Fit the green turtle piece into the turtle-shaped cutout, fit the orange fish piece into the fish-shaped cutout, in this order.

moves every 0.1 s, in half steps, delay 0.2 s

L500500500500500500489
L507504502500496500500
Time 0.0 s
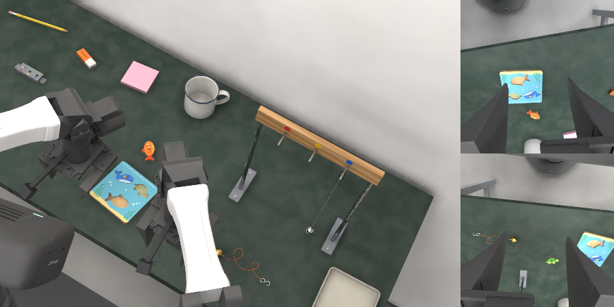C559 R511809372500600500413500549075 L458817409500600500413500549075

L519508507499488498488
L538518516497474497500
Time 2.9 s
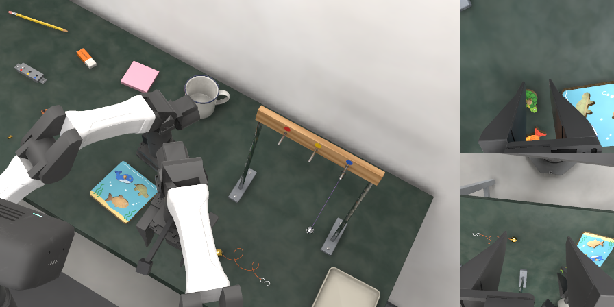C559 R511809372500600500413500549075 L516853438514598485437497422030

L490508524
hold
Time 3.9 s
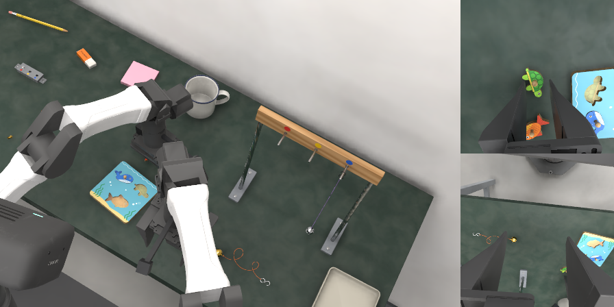C559 R511809372500600500413500549075 L513856444514598484442495419030

L501514502
L500510500
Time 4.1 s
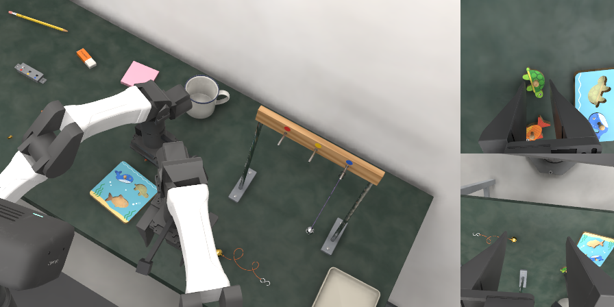C559 R511809372500600500413500549075 L513858445513598484442494419030

hold
hold
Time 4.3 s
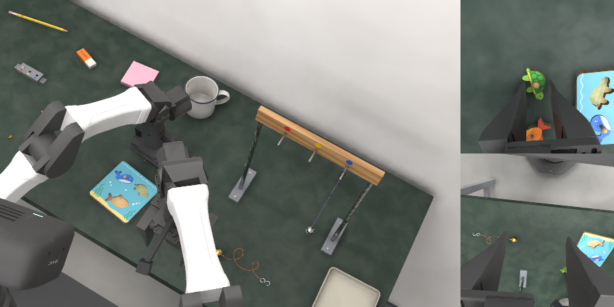C559 R511809372500600500413500549075 L513859445513598484442494419030

L500502500500500500470
hold
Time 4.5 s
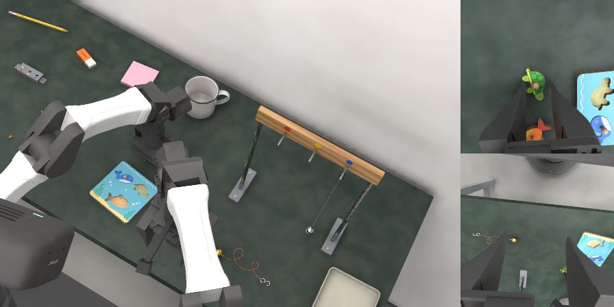C559 R511809372500600500413500549075 L513859445513598484442494419030

hold
hold
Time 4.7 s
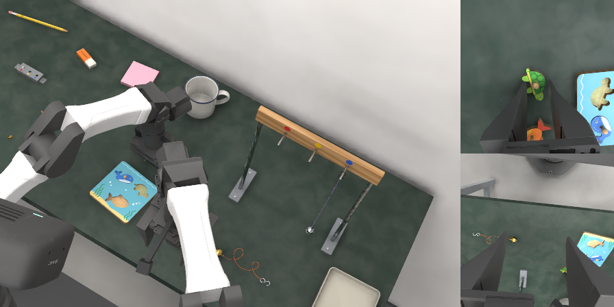C559 R511809372500600500413500549075 L513859445513598484442494419007

hold
hold
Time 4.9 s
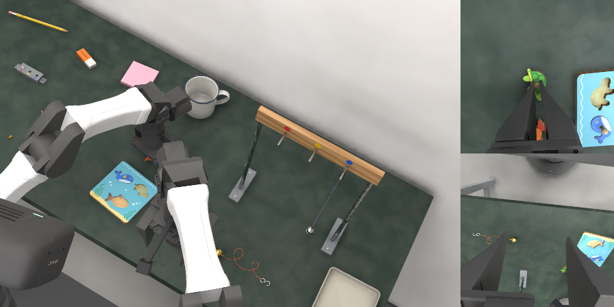C559 R511809372500600500413500549075 L513859445513598484442494419007

L496490495501504498509
L491478490501514498500
L478466482506540498500
L465460475509568495500
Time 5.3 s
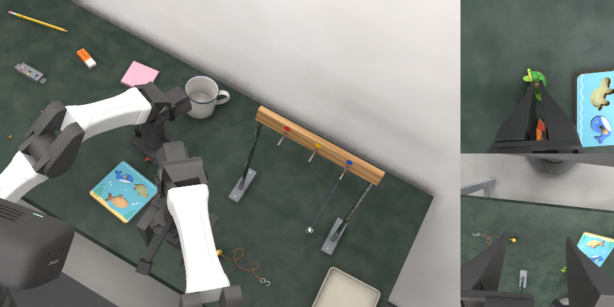C559 R511809372500600500413500549075 L512858444513598484441495420007

L453462468513592494500
L449468463512608492500
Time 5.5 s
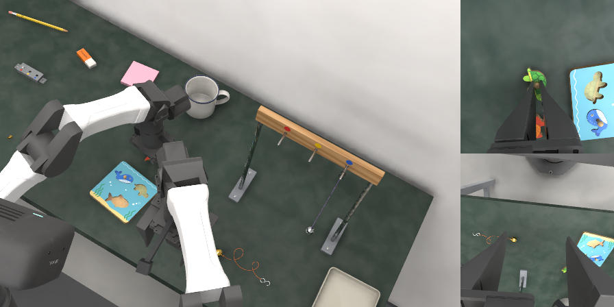C559 R511809372500600500413500549075 L510855442512598484429497429007

L448476466513614494500
L451482469509616495500
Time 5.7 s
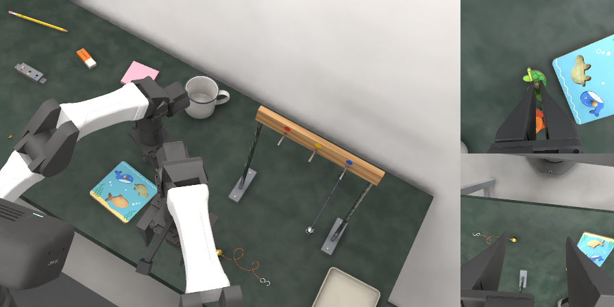C559 R511809372500600500413500549075 L506852439509598485411501455007

L458488471507616496500
L465490473505618494500
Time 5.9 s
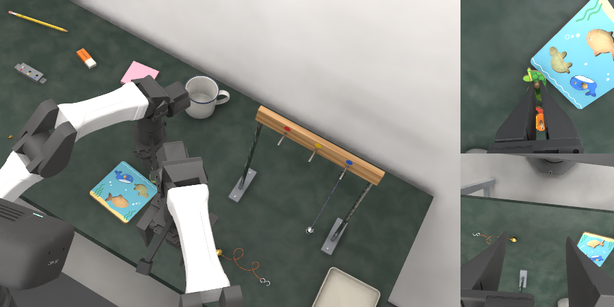C559 R511809372500600500413500549075 L501850436505599486400504491007

L470494478503618495500
L476494482501620496500
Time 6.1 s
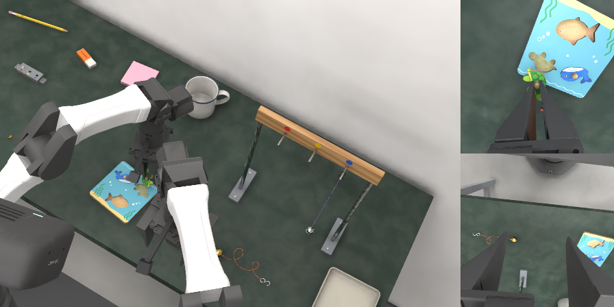C559 R511809372500600500413500549075 L497849433501599486404505529007

L481498485499620496500
L485502486497618497500
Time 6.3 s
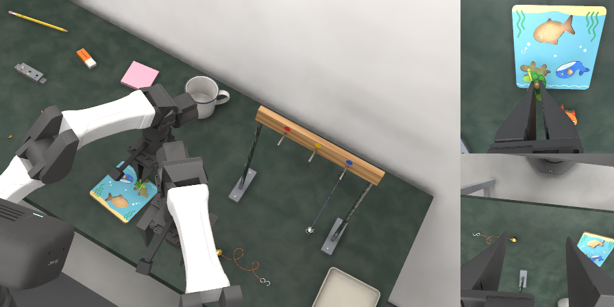C559 R511809372500600500413500549075 L494848431498599487422506563007

L491504490495616497500
L496506495493618498500
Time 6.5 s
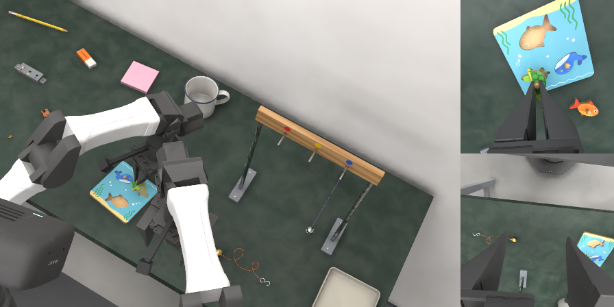C559 R511809372500600500413500549075 L493848430494599488453508588007

L503508497489618499500
L506510498488616502500
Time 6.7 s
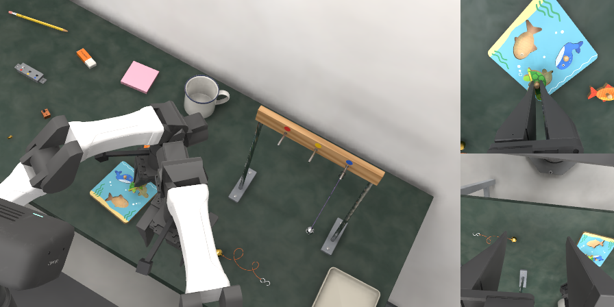C559 R511809372500600500413500549075 L492849429491599489489509599007

L509512502488608502500
L509516503488596502500
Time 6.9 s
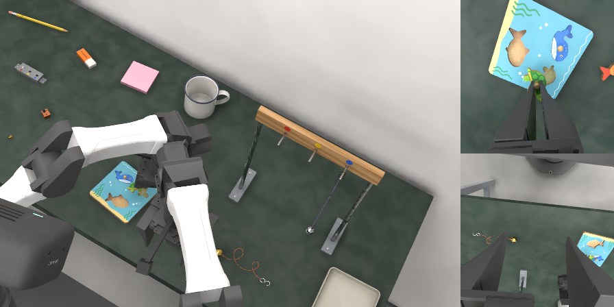C559 R511809372500600500413500549075 L492850429487599490527513595007

L507516504488576502500
L507516504492556500500
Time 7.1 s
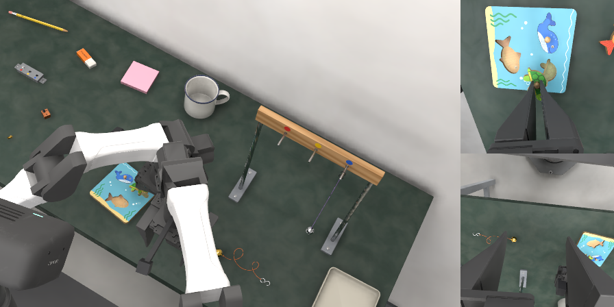C559 R511809372500600500413500549075 L493851429483598491558517580007

L506514505494536500500
L502516508496522499500
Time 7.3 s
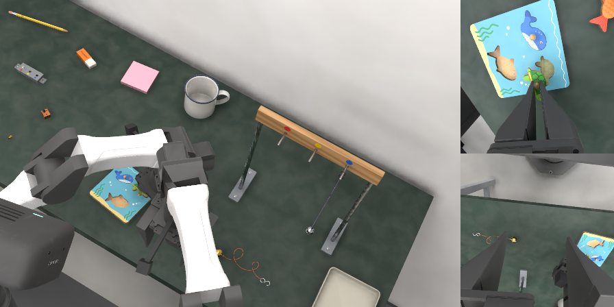C559 R511809372500600500413500549075 L494853429481598492575520563007

L500514508
L501512510
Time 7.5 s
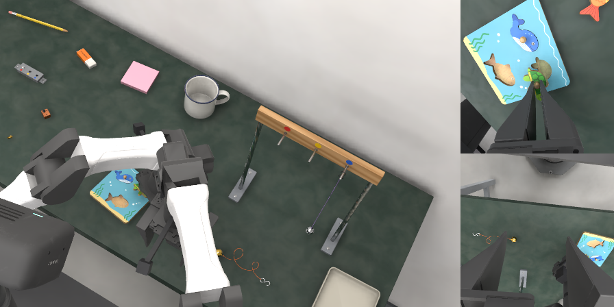C559 R511809372500600500413500549075 L494854430480598492581521555007

L500508508
hold
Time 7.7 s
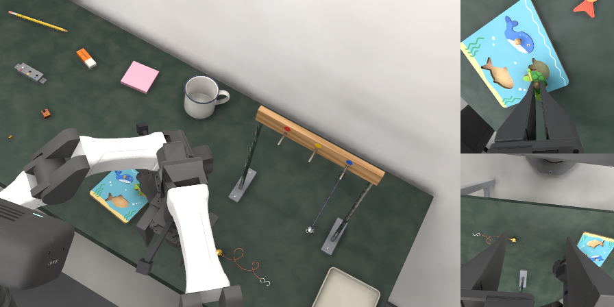C559 R511809372500600500413500549075 L494856430480598492582521552007

hold
hold
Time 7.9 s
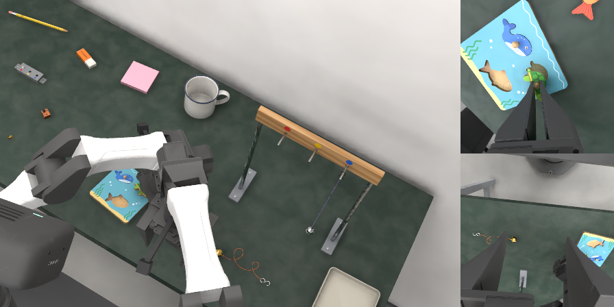C559 R511809372500600500413500549075 L494856431480598492582521553007

L497506505502502501500
L495510506
L495514506501502502500
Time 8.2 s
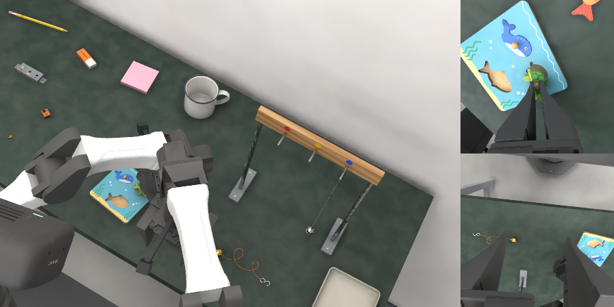C559 R511809372500600500413500549075 L494856431480598492583521552007

L499512504
L501506504
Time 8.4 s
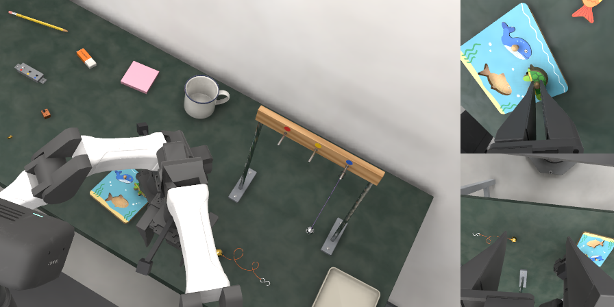C559 R511809372500600500413500549075 L494858432480598493583521552007

L504502505
L504500505
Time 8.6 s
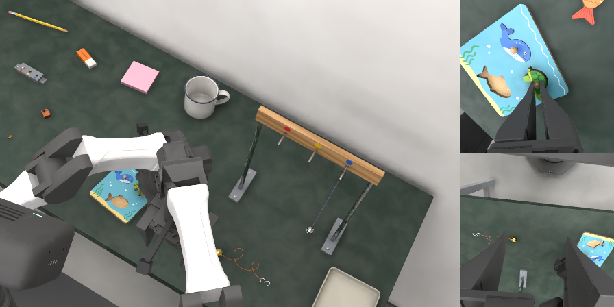C559 R511809372500600500413500549075 L494858432479598492583521552007

L504500505
L504502505502502499500
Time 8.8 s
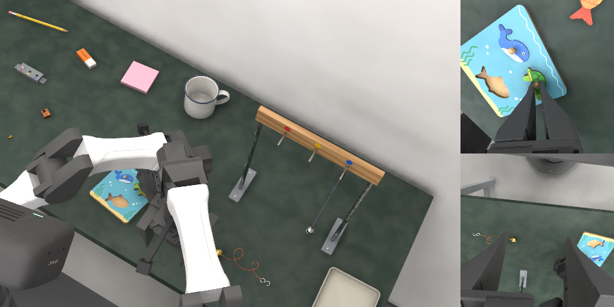C559 R511809372500600500413500549075 L494858432479598492583521552007

L504504505
L503508503505500496500
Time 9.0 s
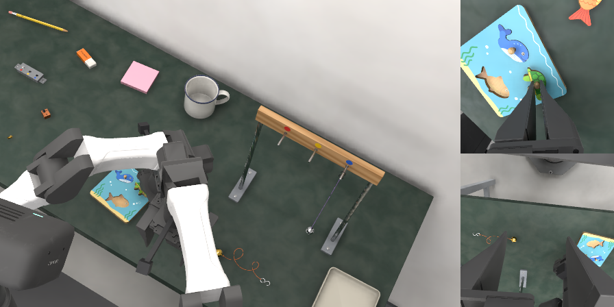C559 R511809372500600500413500549075 L495858433479598493583521552007

L503508503508500493500
L501508504512500490500
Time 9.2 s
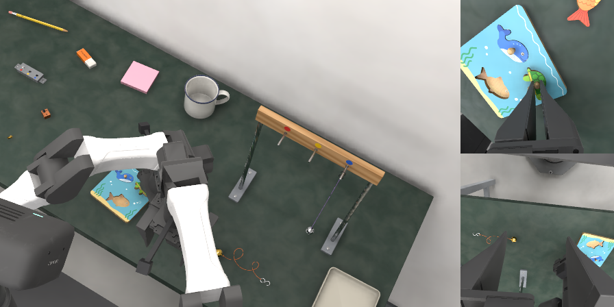C559 R511809372500600500413500549075 L495859433480598494583520552007

L501508504515500487500
L501510502514500485500
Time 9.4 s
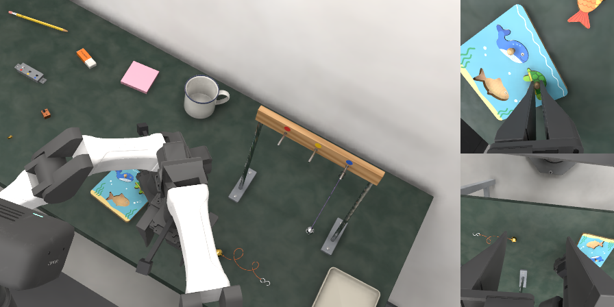C559 R511809372500600500413500549075 L495859433483598497584516552007

L501510502514502485500
hold
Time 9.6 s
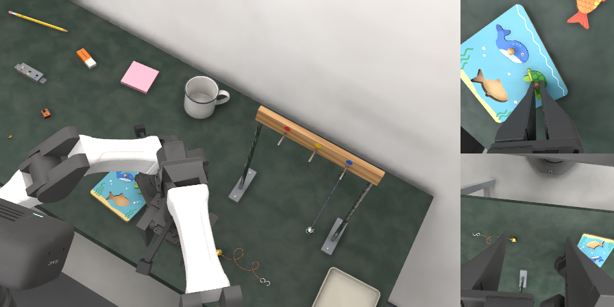C559 R511809372500600500413500549075 L495860433487599502584510553007

hold
hold
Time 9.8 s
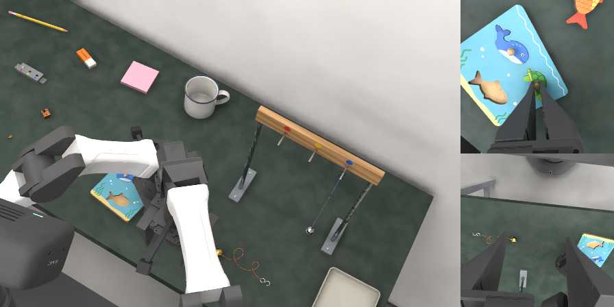C559 R511809372500600500413500549075 L495860433491599506585505553007

L501500498
L501498498499500498513
L499498498
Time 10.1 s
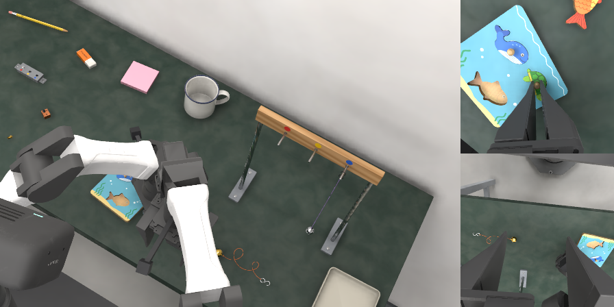C559 R511809372500600500413500549075 L495860433491599506585505553007

hold
hold
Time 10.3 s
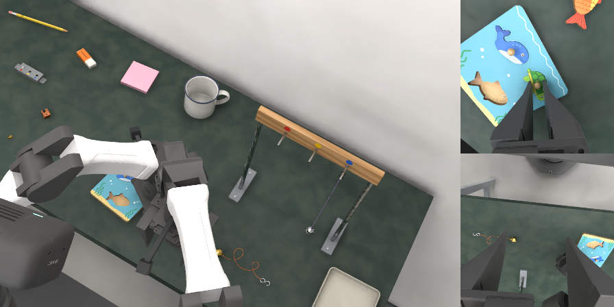C559 R511809372500600500413500549075 L495860433491599506585504553020

L502498499500498500510
L502490501499494498500
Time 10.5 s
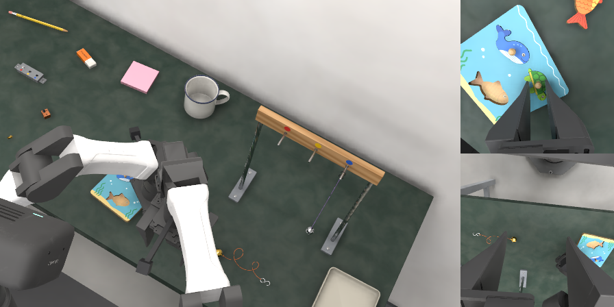C559 R511809372500600500413500549075 L494860433491599506585504553020

L501482504501484498500
L500476506503460495500
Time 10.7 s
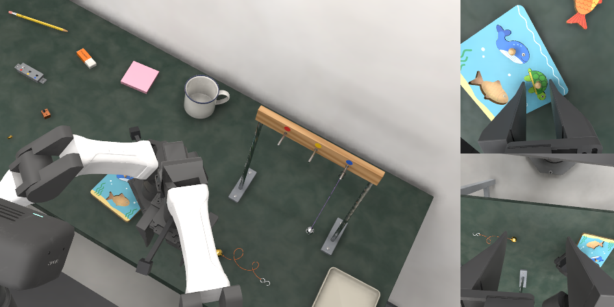C559 R511809372500600500413500549075 L495859433492599506584504554030

L498468513502434493500
L493470517502414491500
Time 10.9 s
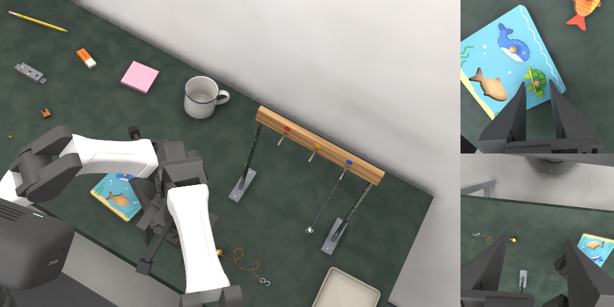C559 R511809372500600500413500549075 L495857434492600506578502562030

L489476518502404491500
L486482517503398491500
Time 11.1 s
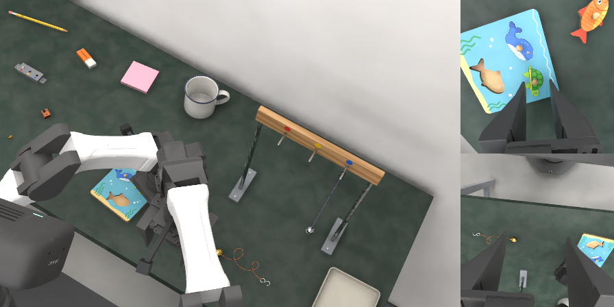C559 R511809372500600500413500549075 L494854435494600505559500581030

L487484519502396491500
L489488520501388489500
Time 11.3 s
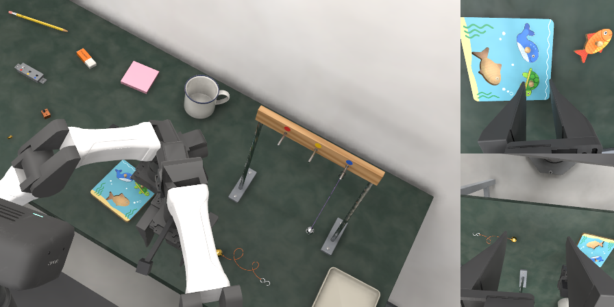C559 R511809372500600500413500549075 L493852437495600504530498595030

L492490521499382490500
L495492525498380492500
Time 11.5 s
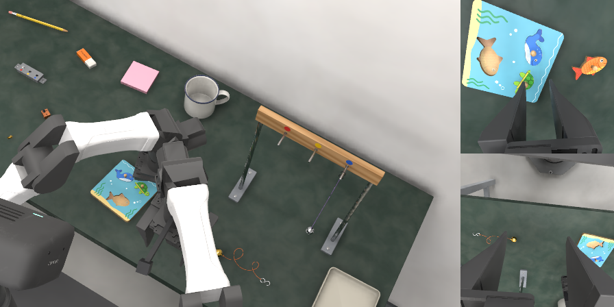C559 R511809372500600500413500549075 L492851439497600503495497600030

L496494528496380493500
L499496532496380493500
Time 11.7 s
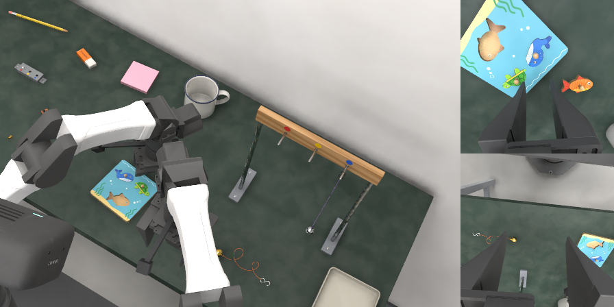C559 R511809372500600500413500549075 L491850441499600502457498590030

L503498532496380493500
L508500535494380493500
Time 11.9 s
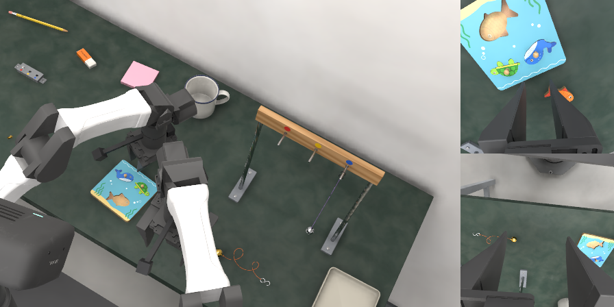C559 R511809372500600500413500549075 L491850444501600500425501566030

L513504536492378494500
L518506540490380495500
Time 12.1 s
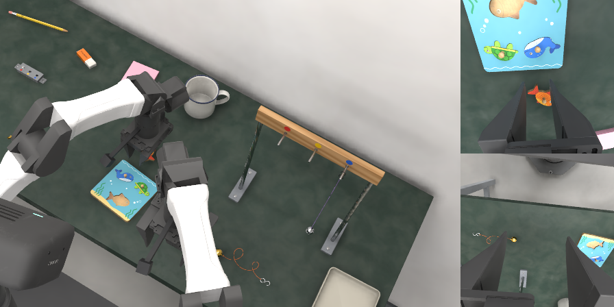C559 R511809372500600500413500549075 L492849447503600500405503532030

L520506544490380495500
L523508548488380495500
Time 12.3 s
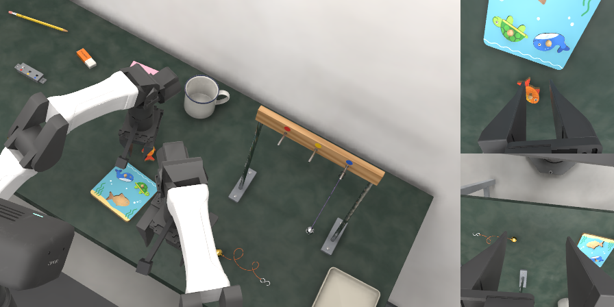C559 R511809372500600500413500549075 L493850450505600498400505494030

L522512546486384496500
L518514539489400497500
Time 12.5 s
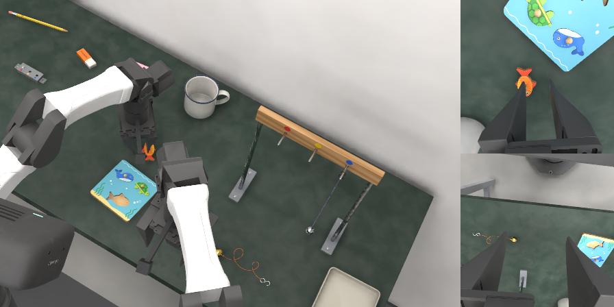C559 R511809372500600500413500549075 L495851455508600497411506455030

L511516530489418499500
L507514517494446500500
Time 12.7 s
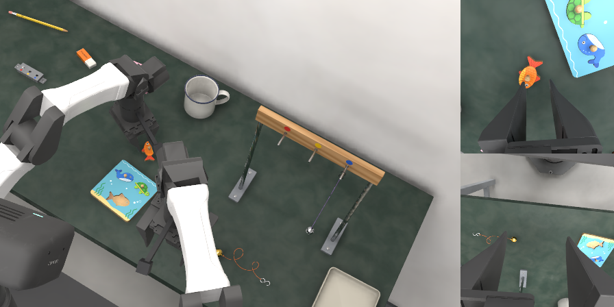C559 R511809372500600500413500549075 L497852459510599496432504427030

L505510509496468499500
L501506504498484499500
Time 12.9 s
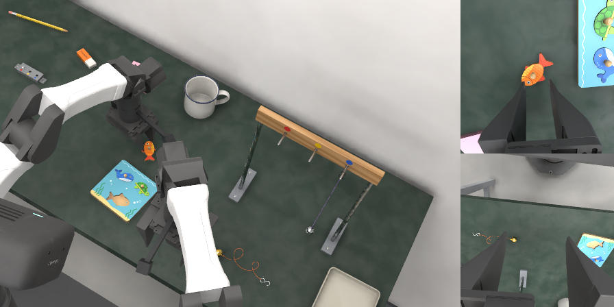C559 R511809372500600500413500549075 L498853460511599496447502415030

L502502501
hold
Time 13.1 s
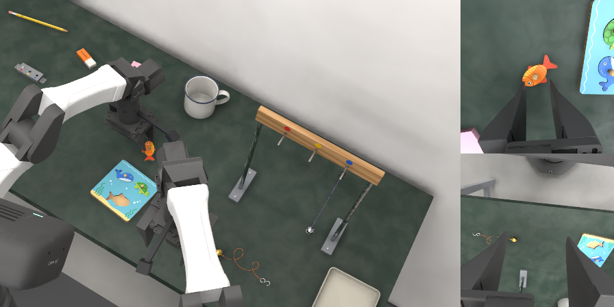C559 R511809372500600500413500549075 L498854461511599496453501412030

hold
L502506501
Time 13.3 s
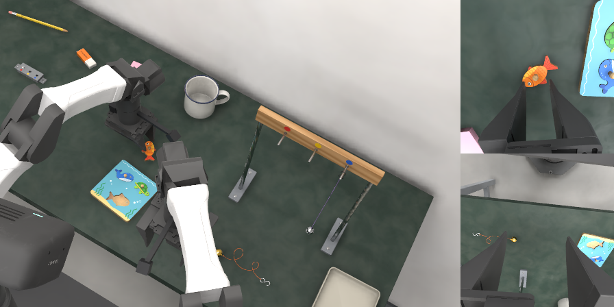C559 R511809372500600500413500549075 L498854461511599495453501412030

L502514501499498498500
L502520501
L504524499
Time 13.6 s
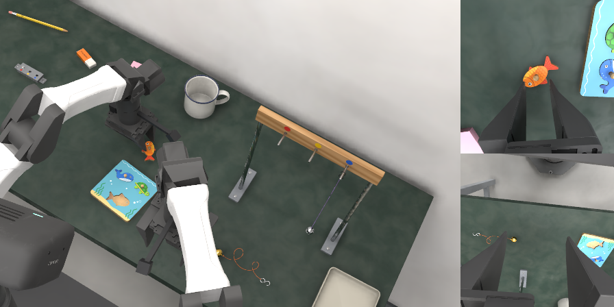C559 R511809372500600500413500549075 L498855461511599496454501411030

L502520501
L501516502
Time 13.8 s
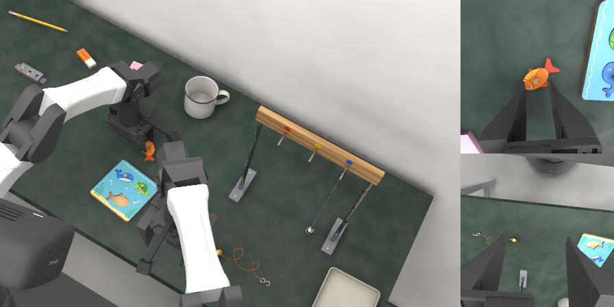C559 R511809372500600500413500549075 L498858461512599495454501411030

hold
L500506500500498500500
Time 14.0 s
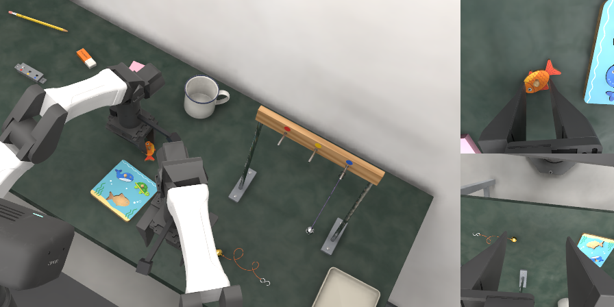C559 R511809372500600500413500549075 L498859461512599496454502411030

hold
L500502500500500500470
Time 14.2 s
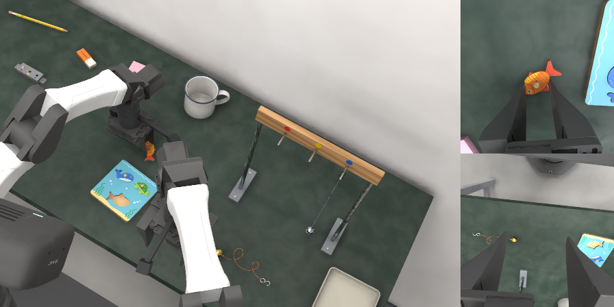C559 R511809372500600500413500549075 L498859461512599496454502411030

hold
hold
